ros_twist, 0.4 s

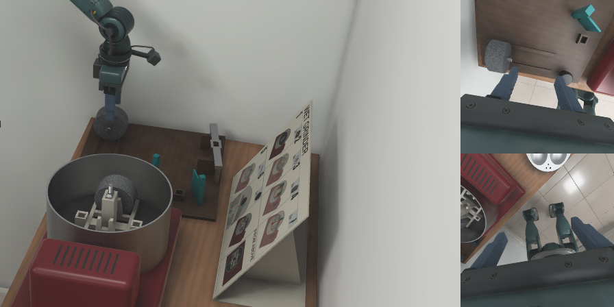R 347 20 1169, 0 -1 -100, 0 -100 1, 110. L 159 565 960, 0 0 -100, 53 -85 0, 62. Base. Camera 1137 -524 1907, -42 70 -58, 80 58 12

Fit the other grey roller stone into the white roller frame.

right_twist: {linear: {x: 0.000, y: 0.000, z: 0.000}, angular: {x: 0.00, y: 0.00, z: 0.00}}
right_gripper: {position: 0.110}
left_twist: {linear: {x: -0.135, y: 0.138, z: -0.081}, angular: {x: 0.00, y: 0.00, z: 0.01}}
left_gripper: {position: 0.062}
cmd_vel: {linear: {x: 0.000, y: 0.000}, angular: {z: 0.000}}
